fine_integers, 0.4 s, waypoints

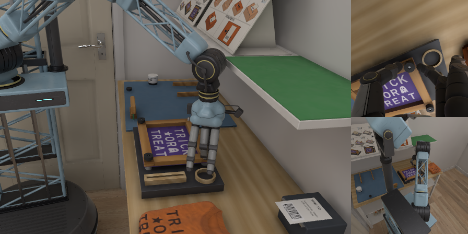R 581 630 91, 1 7 -100, 80 -59 -4, 36, tips 0 -30 175, 30 109 169, 0 29 178, -30 112 167. Base. Camera 1330 224 621, -83 32 -45, 34 94 4
58145,62986,9075,-27514,-13889,-575,3565,0,-3015,17472,3034,10926,16945,0,2880,17771,-3034,11173,16716,0,0,0

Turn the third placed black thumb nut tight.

57949,62869,9016,-25531,-17333,-799,3644,0,-3235,17532,3034,12442,15683,0,2859,17723,-3034,12390,15778,7,0,-4
